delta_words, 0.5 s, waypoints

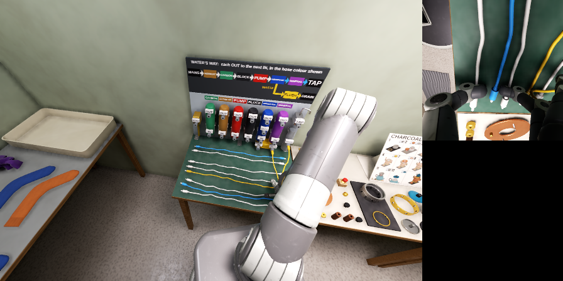R 395 927 374, 20 98 9, 3 -10 99, 21, tips 0 -22 155, 30 125 157, 0 22 160, -30 124 157. Base. Head -8 48. Camera 1712, 0 74 67, 100 0 0

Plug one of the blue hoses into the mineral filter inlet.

R right 4 down 6 away 1 tipaway 0 open 6t500496504i500500500m500501500r500500500 B500500500
